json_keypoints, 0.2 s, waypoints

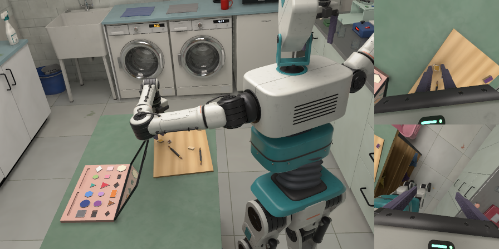R 315 -307 392, 0 0 -100, 0 -100 0, 128. L 487 392 47, 0 0 -100, 43 -90 0, 28. Base. Camera -816 691 963, 79 -27 -55, -37 -92 -8
{"right": {"points": [314.6, -307.4, 511.6, 314.6, -233.3, 391.6, 314.6, -381.3, 391.6]}, "left": {"points": [486.6, 392.5, 166.8, 497.4, 370.4, 46.9, 476.5, 414.1, 46.8]}, "base": [0.0, 0.0, 0.000]}

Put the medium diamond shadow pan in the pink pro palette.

{"right": {"points": [314.9, -308.0, 511.7, 314.9, -233.9, 391.8, 314.9, -381.9, 391.6]}, "left": {"points": [480.1, 389.7, 156.8, 490.9, 367.6, 36.9, 470.0, 411.3, 36.8]}}
